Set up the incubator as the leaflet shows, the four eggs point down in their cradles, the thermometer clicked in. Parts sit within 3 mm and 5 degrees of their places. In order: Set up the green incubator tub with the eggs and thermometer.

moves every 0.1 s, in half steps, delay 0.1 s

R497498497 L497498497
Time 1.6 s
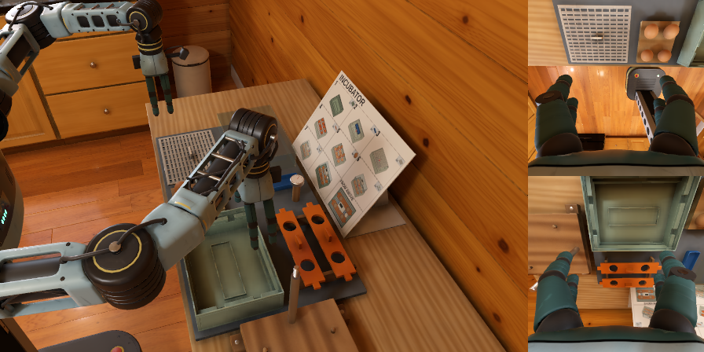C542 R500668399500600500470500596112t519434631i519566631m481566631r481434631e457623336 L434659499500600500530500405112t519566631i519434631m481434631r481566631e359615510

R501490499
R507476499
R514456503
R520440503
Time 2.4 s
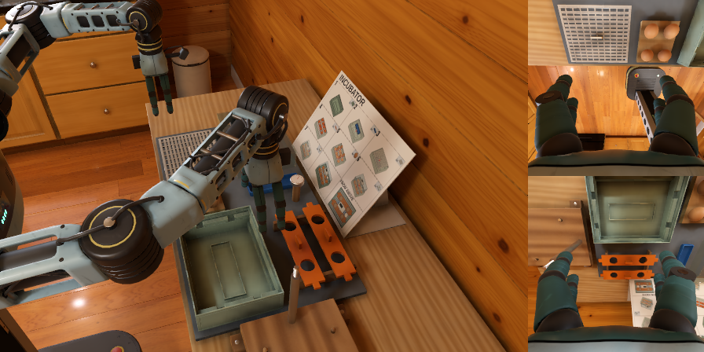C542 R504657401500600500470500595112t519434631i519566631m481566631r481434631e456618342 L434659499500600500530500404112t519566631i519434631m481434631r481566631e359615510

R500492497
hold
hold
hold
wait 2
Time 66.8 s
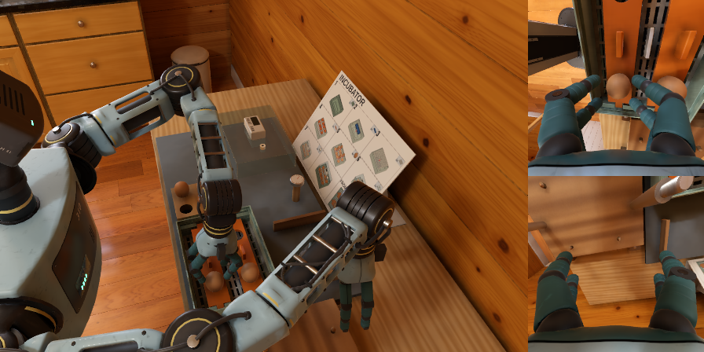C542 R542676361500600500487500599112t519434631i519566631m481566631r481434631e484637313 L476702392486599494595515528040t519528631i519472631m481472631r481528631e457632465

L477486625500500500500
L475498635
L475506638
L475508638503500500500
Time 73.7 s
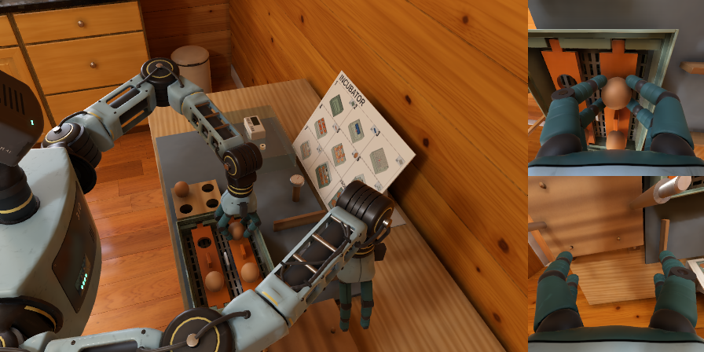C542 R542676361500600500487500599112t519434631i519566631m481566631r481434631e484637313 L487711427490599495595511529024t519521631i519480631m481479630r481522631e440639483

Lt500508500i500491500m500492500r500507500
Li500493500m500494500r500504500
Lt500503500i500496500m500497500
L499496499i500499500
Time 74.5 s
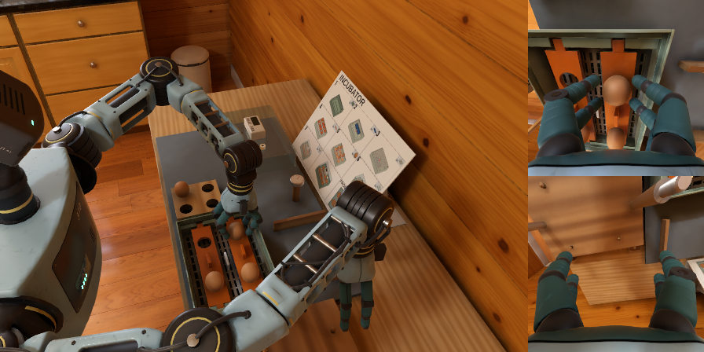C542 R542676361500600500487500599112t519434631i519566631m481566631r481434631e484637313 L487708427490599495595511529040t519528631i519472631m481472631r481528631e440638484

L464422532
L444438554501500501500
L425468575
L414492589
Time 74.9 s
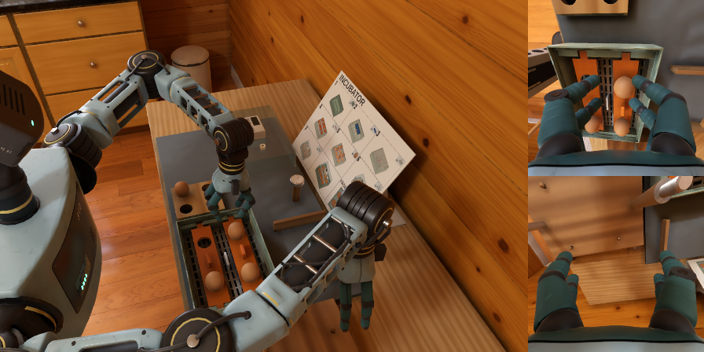C542 R542676361500600500487500599112t519434631i519566631m481566631r481434631e484637313 L481696433491599495595510529040t519528631i519472631m481472631r481528631e433636488

L406510596501500504500
L404518599
L401522599
L402524597
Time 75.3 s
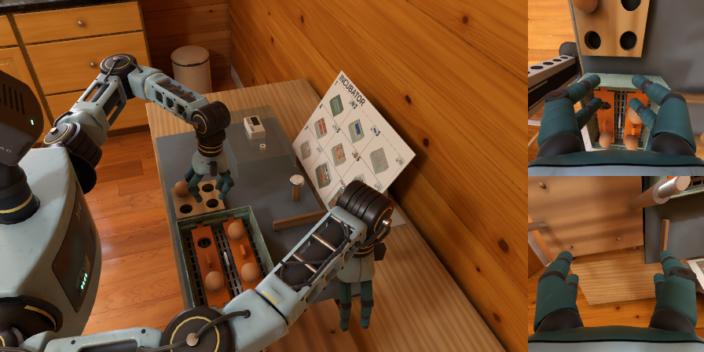C542 R542676361500600500487500599112t519434631i519566631m481566631r481434631e484637313 L467698449490599495595511529040t519528631i519472631m481472631r481528631e413642495

L404526596504500504500
L409530590e376556481
L418534579e394548474
L434536564
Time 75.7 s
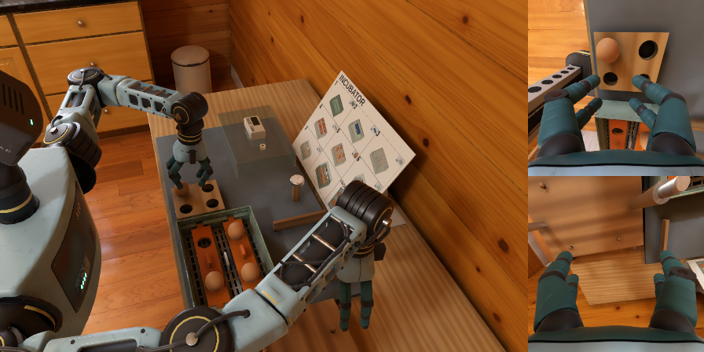C542 R542675361500600500487500599112t519434631i519566631m481566631r481434631e484637313 L452702465489599496595512529040t519528631i519472631m481472631r481528631e390651495

L454536542
L473532524
L487522510
hold
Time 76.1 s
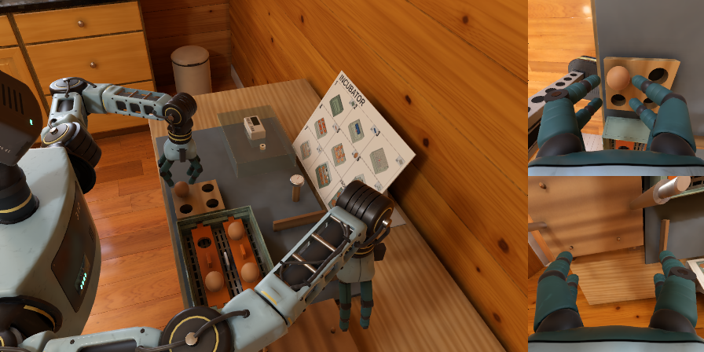C542 R542676361500600500487500599112t519434631i519566631m481566631r481434631e484637314 L445708472488599496595512529040t519528631i519472631m481472631r481528631e378656492

hold
hold
hold
L497512497
L497524497499500501500
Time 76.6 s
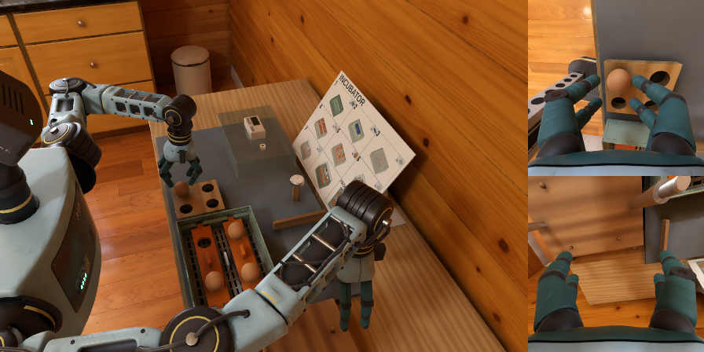C542 R542676361500600500487500599112t519434631i519566631m481566631r481434631e484637314 L445709472488599497595512529040t519528631i519472631m481472631r481528631e377656491

L497538497
L497544500t500495500i500506500m500505500r500495500
L497542500t500489500i500511500m500511500r500489500
L499532499t500499500i500503500m500503500r500497500
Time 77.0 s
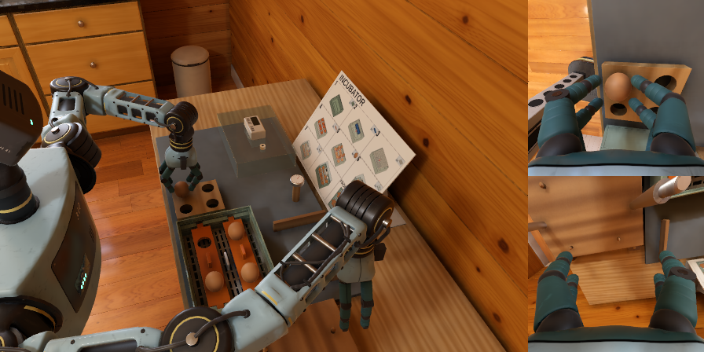C542 R542676361500600500487500599112t519434631i519566631m481566631r481434631e484637314 L445715472487599496595514529035t519526631i519474631m481474631r481526631e377656492

L497520497t500495499i500509498m500508498r500491498
Lt500493498i500512496m500512497r500487496
Lm500512497
Lt500495499i500509497m500508498r500489497
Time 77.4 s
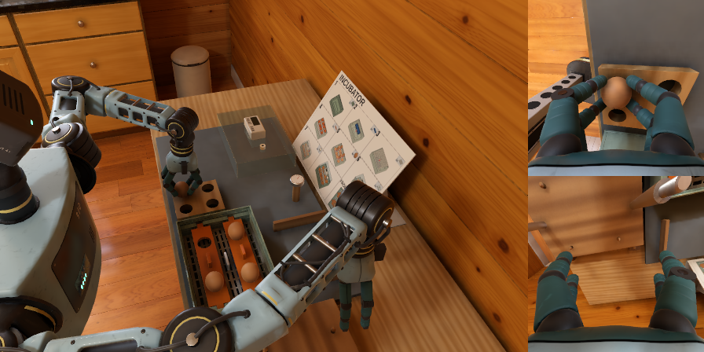C542 R542676361500600500487500599112t519434631i519566631m481566631r481434631e484637314 L445718472487599496595513529023t519520630i519481630m481481630r481521630e378655492

Lt499495498i500510497m500509497r500488496
Lt499493498i500511496m500511496r500486495
L497490497
L497472497e499508499
L502446490t500495499i500508498m500509498r500489497e504504501
L510422473t500497499i500506498m500507498r500491498e521502507
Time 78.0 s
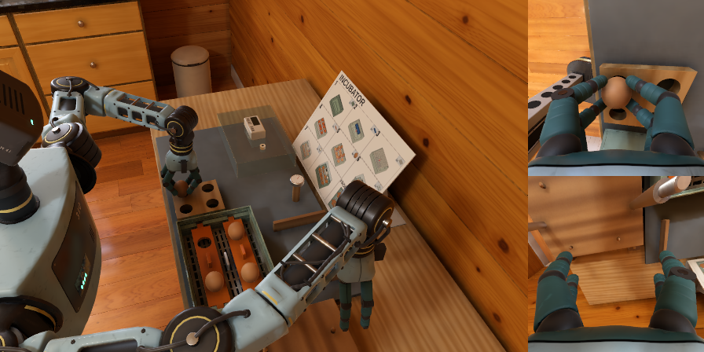C542 R542676361500600500487500599112t519434631i519566631m481566631r481434631e484637314 L445716472487599496595513529023t519520630i519481630m481481630r481520630e377655492

L522414445t500496498i500508497m500508497r500490497
L537422414t500495498i500510496m500510496r500488496
L546440389t500493498i500511496m500512496r500486496
L552460372500502500500
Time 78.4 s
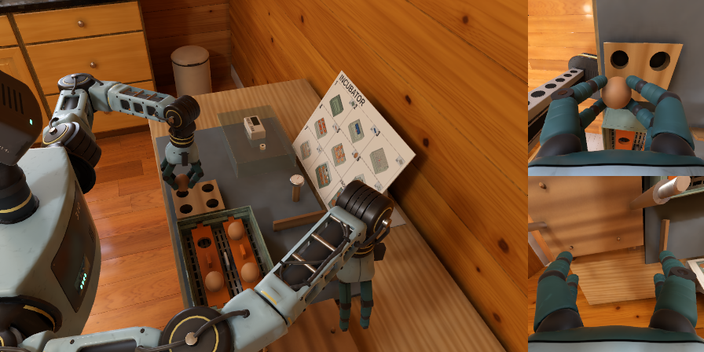C542 R542676361500600500487500599112t519434631i519566631m481566631r481434631e484637314 L449703463488599496595513529023t519520630i519481630m481481630r481521630e383654494

L555474367
L556486362t500494499
L553496365499500499500e656438480
L549504375e643444467
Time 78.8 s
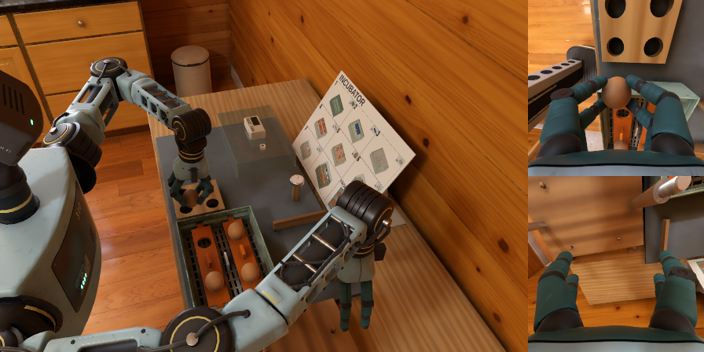C542 R542676361500600500487500599112t519434631i519566631m481566631r481434631e484637313 L458699443488599498595513529022t519520630i519481630m481481630r481520631e406645496

L541512393
L534520411
L524532433
L516546454
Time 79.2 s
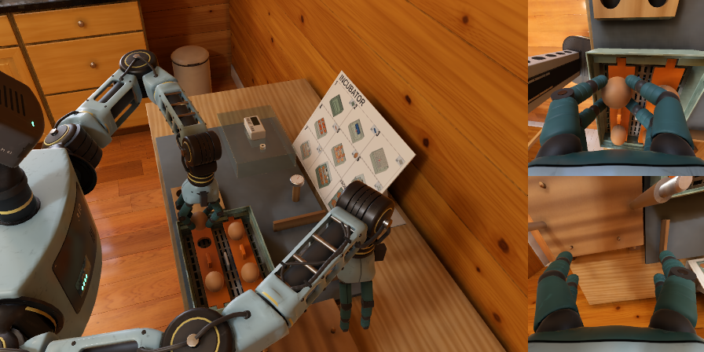C542 R542676361500600500487500599112t519434631i519566631m481566631r481434631e484638314 L465702426488599498595512529022t519520630i519481630m481481630r481520631e427637490

L509554472497500497500
L505552485
L500538492
L499522496
